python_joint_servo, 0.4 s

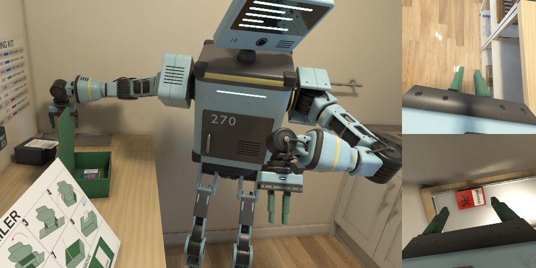R joints -44 49 78 57 55 -87 86, -109 -845 71, -25 -11 -96, -39 92 0, 97. L joints 86 36 -77 124 43 -100 87, 471 140 141, 50 7 -86, 14 -99 0, 24. Torso joints 465. Base. Camera 1122 -11 599, -93 -11 -36, -15 98 9
right.servo_j([-0.765, 0.862, 1.366, 0.997, 0.951, -1.524, 1.500])
right.gripper.move(0.097)
left.servo_j([1.500, 0.630, -1.341, 2.166, 0.752, -1.738, 1.527])
left.gripper.move(0.024)
torso.move(0.465)
base.move(0.000, 0.000, 0.000)

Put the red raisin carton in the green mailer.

right.servo_j([-0.674, 0.866, 1.254, 0.874, 0.934, -1.408, 1.446])
left.servo_j([1.497, 0.630, -1.343, 2.164, 0.751, -1.735, 1.527])
